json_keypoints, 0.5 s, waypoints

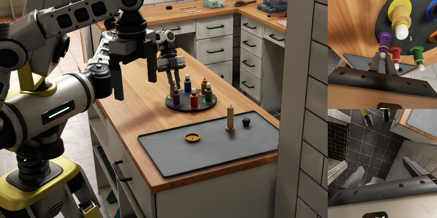R 403 4 432, 0 0 -100, 0 100 0, 110. L 12 686 94, 40 -29 -87, 59 81 0, 16. Base. Camera 1071 -747 848, -56 71 -43, 80 60 -5
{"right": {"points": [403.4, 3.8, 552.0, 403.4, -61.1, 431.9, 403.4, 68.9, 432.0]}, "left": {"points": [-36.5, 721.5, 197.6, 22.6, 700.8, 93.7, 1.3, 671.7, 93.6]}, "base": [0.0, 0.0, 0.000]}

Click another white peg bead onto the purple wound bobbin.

{"right": {"points": [403.6, 4.7, 551.9, 403.5, -60.3, 431.9, 403.6, 69.7, 431.9]}, "left": {"points": [-29.5, 720.4, 194.7, 24.7, 693.2, 90.6, 12.7, 676.8, 90.6]}}
